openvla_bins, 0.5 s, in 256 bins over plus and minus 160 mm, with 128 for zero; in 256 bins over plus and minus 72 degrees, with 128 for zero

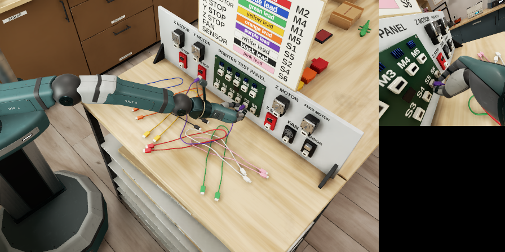R 185 -65 1234, 63 -25 73, 69 61 -39, 7, tips 15 31 125, 15 63 125, 6 43 74. Base. Camera 1009, -1 -62 -78

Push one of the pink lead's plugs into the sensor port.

90 125 92 120 127 129 35 128 125 128 128 131 128 128 128 128 128 128 128
